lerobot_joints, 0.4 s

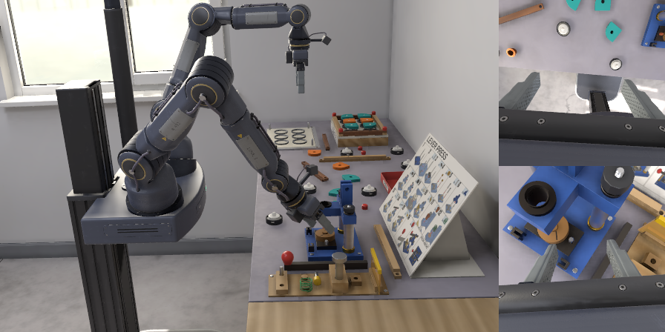R joints 19 40 9 115 -11 -7 -47, 524 -197 107, 54 29 -79, 59 -80 12, 66. L joints -12 23 0 70 -20 91 12, 496 218 411, 0 0 -100, 0 -100 0, 110. Torso joints 579. Base. Camera 408 -1522 772, -5 94 -34, 100 4 -5
{"right_j1.pos": 19.2, "right_j2.pos": 40.1, "right_j3.pos": 9.2, "right_j4.pos": 114.9, "right_j5.pos": -11.2, "right_j6.pos": -6.6, "right_j7.pos": -47.2, "right_grip.pos": 60, "left_j1.pos": -11.7, "left_j2.pos": 22.9, "left_j3.pos": -0.3, "left_j4.pos": 70.4, "left_j5.pos": -19.5, "left_j6.pos": 90.8, "left_j7.pos": 11.9, "left_grip.pos": 100, "t1.pos": 578.6, "forward.pos": 0.0, "left.pos": 0.0, "turn_left.pos": 0.0}

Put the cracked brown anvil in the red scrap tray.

{"right_j1.pos": 15.0, "right_j2.pos": 43.5, "right_j3.pos": 9.9, "right_j4.pos": 127.9, "right_j5.pos": -1.4, "right_j6.pos": -33.4, "right_j7.pos": -40.5, "right_grip.pos": 60, "left_j1.pos": -11.7, "left_j2.pos": 22.9, "left_j3.pos": -0.3, "left_j4.pos": 70.4, "left_j5.pos": -19.5, "left_j6.pos": 90.7, "left_j7.pos": 11.9, "left_grip.pos": 100, "t1.pos": 578.6, "forward.pos": 0.0, "left.pos": 0.0, "turn_left.pos": 0.0}
